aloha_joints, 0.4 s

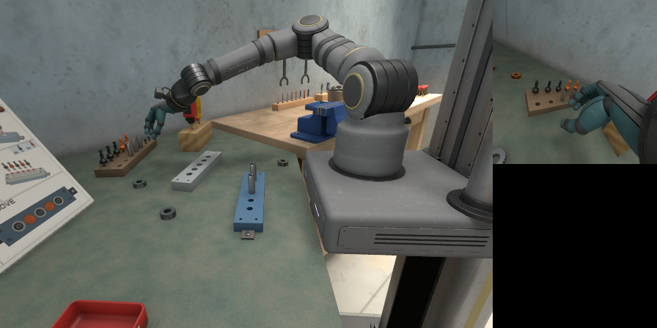R joints 73 64 75 103 60 -41 -73, 606 -164 977, 42 21 -89, 68 -71 16, 28, tips 13 19 105, 20 60 106, 6 60 105. Torso joints 580. Base. Camera 262 509 1167, 10 -91 -39, -100 -9 -4
[1.279, 1.117, 1.311, 1.791, 1.053, -0.712, -1.267, 0.35, 0.013, 0.019, 0.105, 0.020, 0.060, 0.106, 0.006, 0.060, 0.105, 0.580, 0.000, 0.000, 0.000]

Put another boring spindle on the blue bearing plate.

[0.849, 1.250, 1.245, 1.208, 1.169, -1.099, -1.035, 0.35, 0.013, 0.019, 0.105, 0.020, 0.060, 0.106, 0.006, 0.060, 0.105, 0.580, 0.000, 0.000, 0.000]
